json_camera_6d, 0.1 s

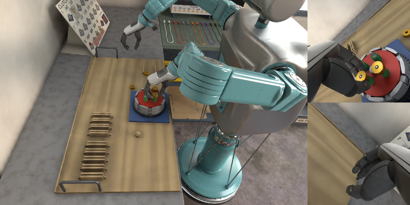R -113 -281 1070, -8 69 72, -100 -2 -9, 26, tips 15 26 125, 24 68 125, 6 67 125. L 7 -32 858, -9 70 70, 98 -6 18, 17, tips 15 -30 124, 24 -62 126, 6 -62 125. Base. Camera 1552, 8 -69 -72
{"right": {"position": [-0.113, -0.281, 1.070], "rotation": [0.047, 0.720, -0.692, -0.996, -0.020, -0.088], "gripper": 0.026, "thumb": [0.015, 0.026, 0.125], "index": [0.024, 0.068, 0.125], "middle": [0.006, 0.067, 0.125]}, "left": {"position": [0.007, -0.032, 0.858], "rotation": [-0.167, -0.708, 0.686, 0.982, -0.057, 0.180], "gripper": 0.017, "thumb": [0.015, -0.030, 0.124], "index": [0.024, -0.062, 0.126], "middle": [0.006, -0.062, 0.125]}, "base": [0.000, 0.000, 0.000]}

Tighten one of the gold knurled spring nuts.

{"right": {"position": [-0.113, -0.281, 1.070], "rotation": [0.047, 0.721, -0.692, -0.996, -0.020, -0.088], "gripper": 0.026, "thumb": [0.014, 0.027, 0.125], "index": [0.024, 0.068, 0.125], "middle": [0.006, 0.068, 0.125]}, "left": {"position": [0.006, -0.032, 0.858], "rotation": [0.294, -0.660, 0.692, 0.952, 0.267, -0.149], "gripper": 0.001, "thumb": [0.015, -0.044, 0.120], "index": [0.023, -0.054, 0.123], "middle": [0.006, -0.058, 0.123]}, "base": [0.000, 0.000, 0.000]}
